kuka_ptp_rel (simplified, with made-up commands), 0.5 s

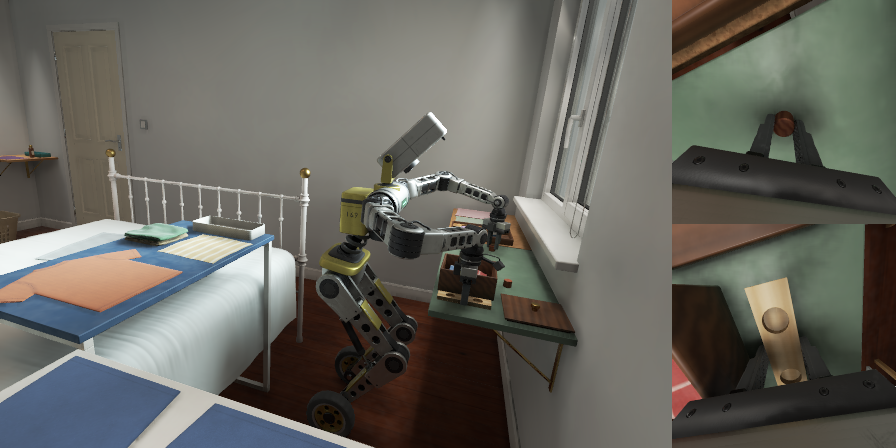R joints 88 65 -93 121 -93 86 -122, 371 -254 774, 0 0 -100, -2 -100 0, 43. L joints 107 58 -117 84 -80 78 -103, 487 374 785, 0 0 -100, 81 -59 0, 27. Torso joints 255. Base. Camera 315 -1432 1287, -30 92 -26, 94 33 6

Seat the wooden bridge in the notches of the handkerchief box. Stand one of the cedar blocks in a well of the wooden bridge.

R: PTP_REL {A1 2.52, A2 0.19, A3 2.19, A4 0.24, A5 3.30, A6 3.31, A7 -0.07}
R: GRIP(30.0)
L: PTP_REL {A1 2.15, A2 0.18, A3 1.04, A4 0.20, A5 0.61, A6 2.97, A7 0.08}
L: GRIP(17.8)
